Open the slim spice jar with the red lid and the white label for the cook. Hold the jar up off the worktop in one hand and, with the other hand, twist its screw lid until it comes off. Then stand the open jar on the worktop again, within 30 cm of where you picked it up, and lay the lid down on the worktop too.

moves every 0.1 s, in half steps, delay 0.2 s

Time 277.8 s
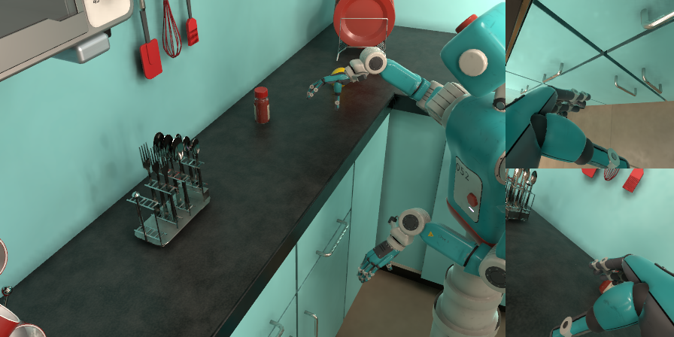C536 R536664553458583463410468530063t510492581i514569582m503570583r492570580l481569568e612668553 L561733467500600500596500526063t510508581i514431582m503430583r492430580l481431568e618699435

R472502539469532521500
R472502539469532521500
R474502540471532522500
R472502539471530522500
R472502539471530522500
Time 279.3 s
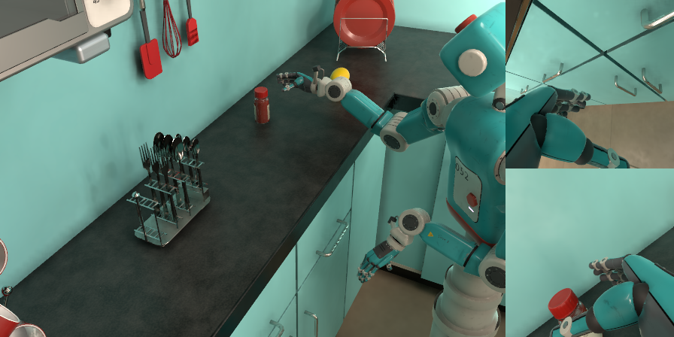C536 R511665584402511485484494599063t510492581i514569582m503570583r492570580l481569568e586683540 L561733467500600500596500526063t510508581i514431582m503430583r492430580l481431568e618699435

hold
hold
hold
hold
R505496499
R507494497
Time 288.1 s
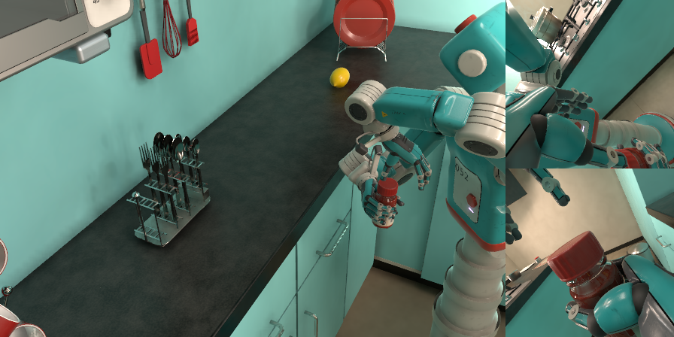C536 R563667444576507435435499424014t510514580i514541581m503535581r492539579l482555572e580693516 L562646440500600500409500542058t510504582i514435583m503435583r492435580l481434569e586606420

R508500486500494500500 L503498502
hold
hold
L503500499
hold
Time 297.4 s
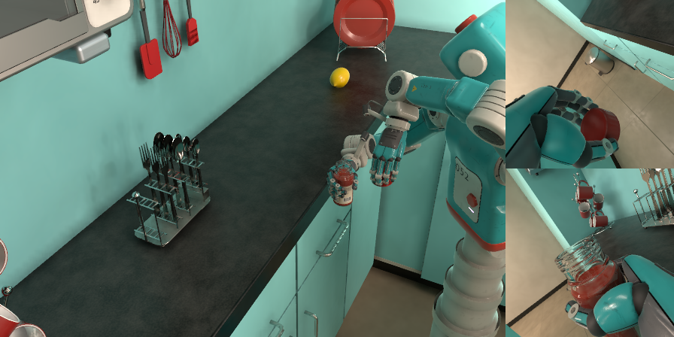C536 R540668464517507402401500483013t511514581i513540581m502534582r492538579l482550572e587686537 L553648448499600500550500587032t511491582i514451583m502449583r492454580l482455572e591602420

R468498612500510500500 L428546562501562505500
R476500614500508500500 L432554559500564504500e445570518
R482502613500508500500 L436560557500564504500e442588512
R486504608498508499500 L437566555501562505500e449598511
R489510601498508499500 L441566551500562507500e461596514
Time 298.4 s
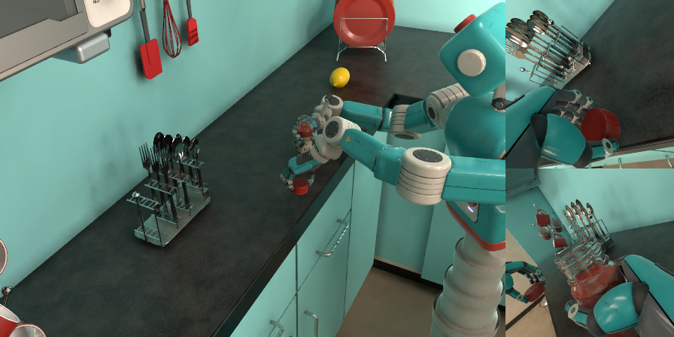C536 R523672520501507400400499499013t511514581i513540581m502534582r492538579l482550572e593679546 L517675479494600503599506491032t511491582i514451583m502449583r492454580l482455572e569638432

R502526501 L488550512498538503500
R503514499 L497538505
L502524501
R504500498 L505512499i499512497m499509498
L507504497
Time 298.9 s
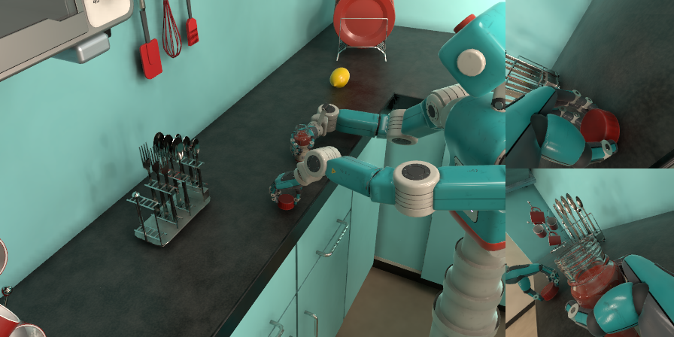C536 R522681524500507400400499500013t511514581i513540581m502534582r492538579l482550572e591681544 L510690485493600504588508454032t509492582i514451582m504449583r492454580l482455572e569651439

hold
Lt502474493
hold
hold
R504500498t500518496i500493499m500498499r500502501l500501500 Lt501487498i499506499m500505499r501502499
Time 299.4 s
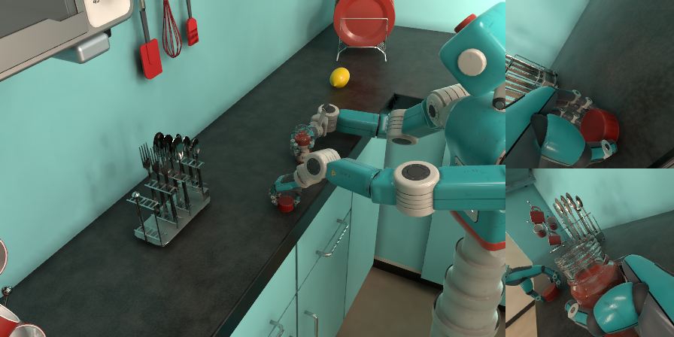C536 R522681524500507400400499500013t512514581i513540581m502534582r492538579l482549572e591681543 L510691485493600504588509454032t509492582i514451582m503448583r492453580l482455572e570652440

Rt499503502i501507503m499513503r500510503l500507500 Lt499500500i500501500m500501500r500501500
Rt498485502i501521503m499529503r498526502l499515498 Lt500502500i500498500m500498500r500498500l500498500
Rt499479500i501525500m499530501r500528500l500515497 L505500499t500504500i500496500m500496500r500496500l500495500
Rt499480497i501521497m501521499l500511496 Lt500509500i500489500m500490500r500486500l500488500
Rt499486496i501516495m502512498r501510498l501508496 Lt501513499i500484499m500487499r501482500l499482498
Rt499491497i500505499r501504499l500504498 Lt501508500i500489500m500491500r500486500l500485497
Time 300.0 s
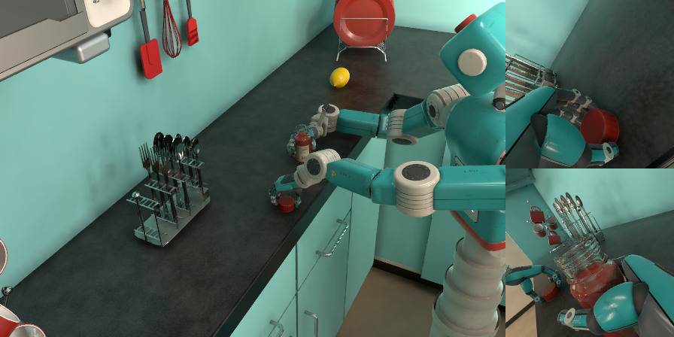C536 R522681524500507400400499500039t511505583i513555584m501552585r491554583l481560571e591681543 L510691485493600504588508454036t509494582i514449583m503447583r491452580l482455572e570652441

Ri500500501 Lt501503500
Rt500499500 Ll501497499
Rt500503501i500497501 Lt500498500
R504496505t500506502 L507492497t500499500
R504496516 L507480497
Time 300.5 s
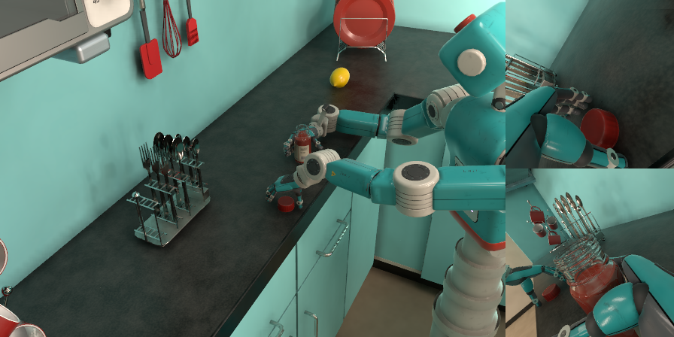C536 R522681524500507400400500500063t509486579i514570582m503569583r492570580l481569567e591681543 L510691485493600504588508454060t510505582i514435583m503435583r492434581l482437570e570652441

R504494533 L507464497
R502488548500500500500 L507446497
R504476556 L507434497
R505460559 L507430497
R505442554 L507434497
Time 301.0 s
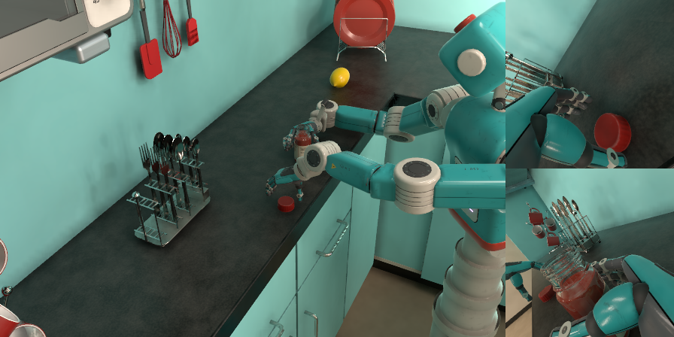C536 R522680531500507400400500499063t510492581i514567583m503569583r492570580l481569567e588679545 L510685485493600504588508454059t510503582i514435583m503435583r492434581l482435569e569648439

R504428549 L507442497
R504428540 L507460497
R505442531 L505480499
R506462517
R506482506
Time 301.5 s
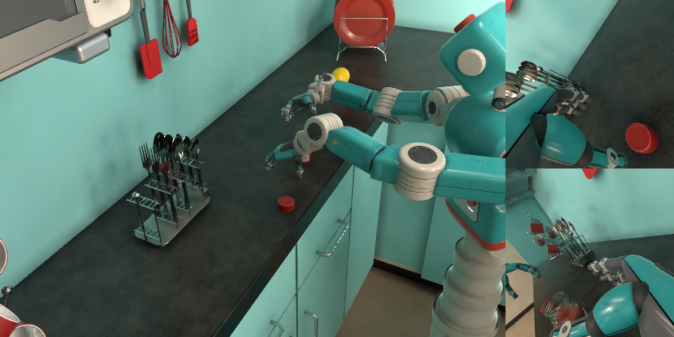C536 R521668544501507400400500499063t510492581i514568583m503569583r492570580l481569567e583667550 L510670485493600504588508454059t510504582i514435583m503435583r492434581l482435569e569641439

hold
hold
hold
hold
R507498492 L508498495
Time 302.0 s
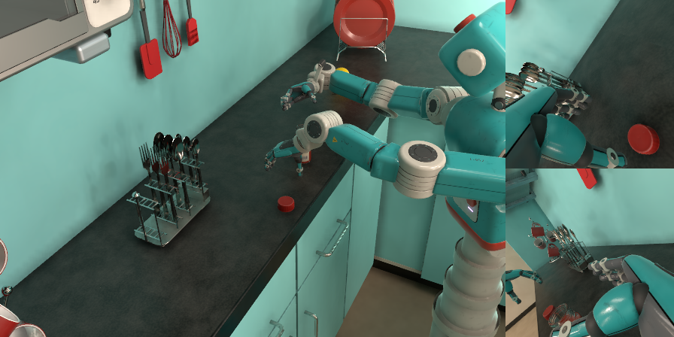C536 R521661548501507400400500499063t510492581i514568583m503569583r492570580l481569567e581663551 L510669485493600504588508454059t510504582i514435583m503435583r492434581l482435569e569640440

R508496491 L510498494
R510496492
hold
hold
hold
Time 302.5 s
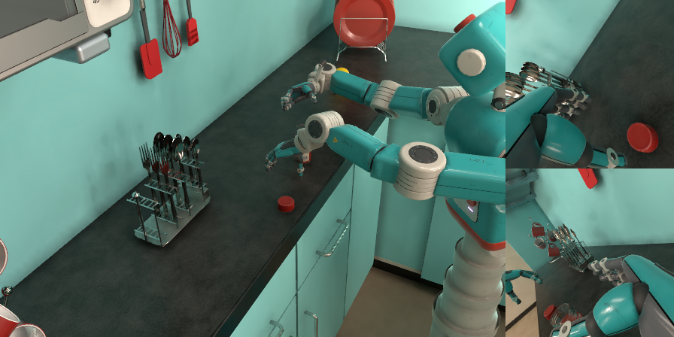C536 R522661548501507400400500499063t510492581i514568583m503569583r492570580l481569567e582664551 L510669484493600504588508454059t510504582i514435583m503435583r492434581l482435569e569640439

hold
hold
hold
hold
hold
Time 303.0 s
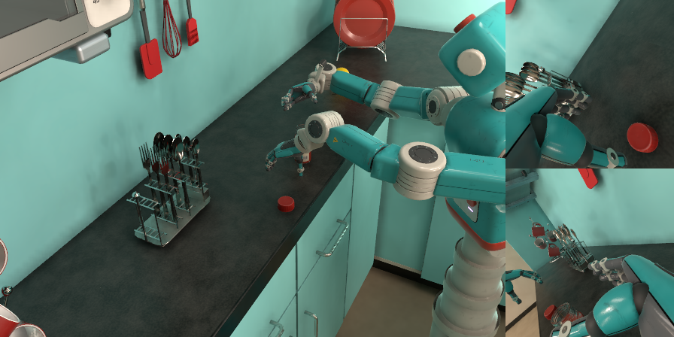C536 R522661548501507400400500499063t510492581i514568583m503569583r492570580l481569567e582664551 L510669484493600504588508454059t510504582i514435583m503435583r492434581l482435569e569640439

hold
hold
hold
hold
hold
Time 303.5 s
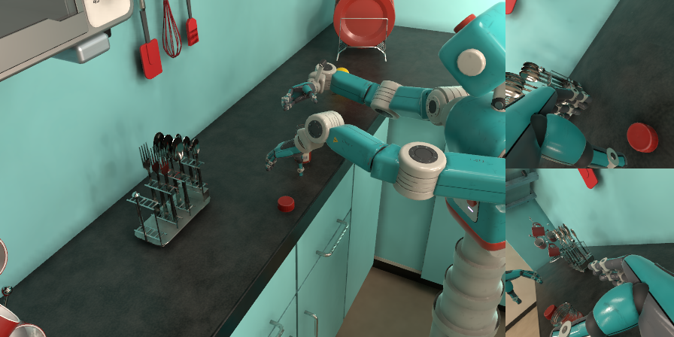C536 R522661548501507400400500499063t510492581i514568583m503569583r492570580l481569567e582664551 L510669484493600504588508454059t510504582i514435583m503435583r492434581l482435569e569640439

done
